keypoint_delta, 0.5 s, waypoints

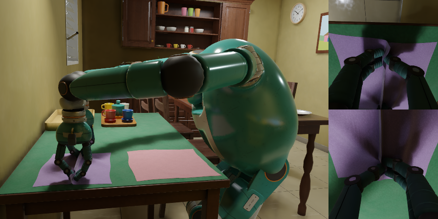R -272 308 870, 0 100 1, -98 0 -21, 0, tips 0 -4 145, 12 7 146, -12 9 146. L -232 307 692, 0 100 -1, -98 0 -20, 0, tips 0 8 146, 12 -6 147, -12 -6 147. Base. Camera 1105, 1 17 98, 100 -4 0

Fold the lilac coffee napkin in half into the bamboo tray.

R500496500500500501500500501t500523486i500481491m500483493 L500496499501500500501500500t500476485i500521489m500519489
